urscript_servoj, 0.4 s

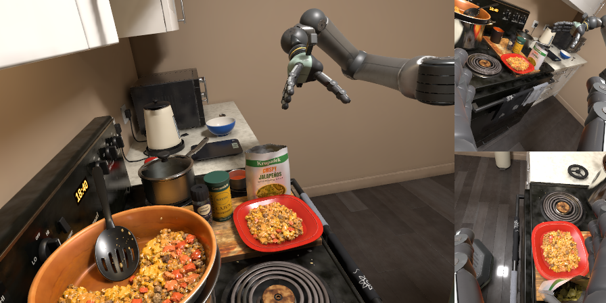R joints 94 133 -56 120 -69 58 146, 285 -474 1233, 65 56 -52, 71 -68 16, 126, tips 0 -75 145, 23 74 147, 0 74 147, -23 74 147. L joints 123 65 -124 117 13 42 -149, 485 65 1260, -1 -100 -7, -93 -1 36, 126, tips 0 76 145, 23 -74 147, 0 -74 147, -23 -74 147. Torso joints 716. Camera 974 -184 1425, -69 -60 -39, -61 78 -12
servoj([1.6358, 2.3199, -0.9692, 2.0890, -1.2098, 1.0084, 2.5550]) # right
rq_move(0) # right
set_thumb([0.000, -0.075, 0.145]) # right
set_index([0.023, 0.074, 0.147]) # right
set_middle([0.000, 0.074, 0.147]) # right
set_ring([-0.023, 0.074, 0.147]) # right
servoj([2.1458, 1.1332, -2.1635, 2.0379, 0.2290, 0.7363, -2.5935]) # left
rq_move(0) # left
set_thumb([0.000, 0.076, 0.145]) # left
set_index([0.023, -0.074, 0.147]) # left
set_middle([0.000, -0.074, 0.147]) # left
set_ring([-0.023, -0.074, 0.147]) # left
set_torso([0.716])

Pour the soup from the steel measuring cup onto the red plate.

servoj([1.6063, 2.3225, -0.9677, 2.0841, -1.2144, 0.9683, 2.2977]) # right
servoj([2.1439, 1.1330, -2.1650, 2.0384, 0.2296, 0.7356, -2.5964]) # left
set_torso([0.717])
